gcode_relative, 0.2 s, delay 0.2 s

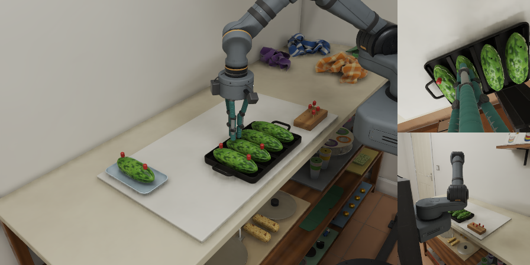R 467 262 79, 3 2 -100, 37 -93 -1, 11. Base. Camera -146 1034 671, 61 -61 -51, -73 -68 -6

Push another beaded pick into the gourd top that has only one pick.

G91 G1 X-0.6 Y-0.5 Z-2.5 A0.0 B0.0 C0.0 S7.3
